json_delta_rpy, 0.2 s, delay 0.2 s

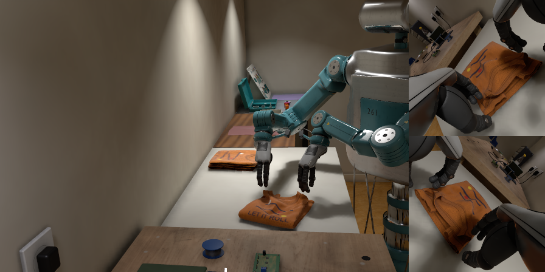R 455 -230 65, 0 0 -100, 73 68 0, 34, tips 15 22 124, 21 72 125, 4 71 125. L 375 -102 64, 0 0 -100, -92 -39 0, 34, tips 15 -22 125, 21 -71 126, 4 -72 126. Base. Camera 1317 905 609, -47 -85 -25, -86 50 -7

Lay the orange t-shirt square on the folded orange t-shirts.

{"right": {"position": {"x": 2.0, "y": 3.6, "z": 0.1}, "rotation": {"roll": 0.4, "pitch": -0.2, "yaw": 0.0}, "grip": 0.40, "thumb": {"thumb_x": 0.1, "thumb_y": -3.1, "thumb_z": 0.0}, "index": {"index_x": 0.0, "index_y": 3.1, "index_z": 0.0}, "middle": {"middle_x": 0.0, "middle_y": 2.9, "middle_z": 0.0}}, "left": {"position": {"x": 4.7, "y": 2.3, "z": -0.9}, "rotation": {"roll": 0.2, "pitch": -0.7, "yaw": -1.0}, "grip": 0.40, "thumb": {"thumb_x": 0.1, "thumb_y": 3.1, "thumb_z": 0.0}, "index": {"index_x": -0.2, "index_y": -2.4, "index_z": 0.4}, "middle": {"middle_x": 0.5, "middle_y": -2.5, "middle_z": 0.5}}}
